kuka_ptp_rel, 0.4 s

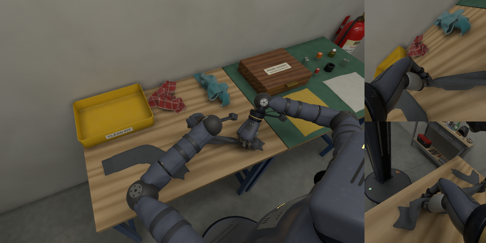R joints 40 61 -49 106 107 -84 -63, 378 -236 24, -20 0 -98, -20 98 4, 0, tips 15 37 125, 23 49 125, 7 49 126, -10 43 56, -22 42 51. L joints 74 12 -77 99 40 -87 68, 540 -66 112, 2 -1 -100, -97 23 -2, 0, tips 14 -39 125, 23 -49 125, 4 -42 122, -10 -43 56, -22 -42 51. Torso joints 653. Base. Camera 163 277 875, 49 -33 -81, -58 -82 -1

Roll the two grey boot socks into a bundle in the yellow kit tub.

R: PTP_REL {A1 -5.58, A2 8.39, A3 0.53, A4 4.33, A5 4.69, A6 7.12, A7 7.15}
L: PTP_REL {A1 -1.09, A2 -2.60, A3 -2.62, A4 5.52, A5 -2.15, A6 -4.56, A7 6.85}
SET_torso({t1 -1.1})
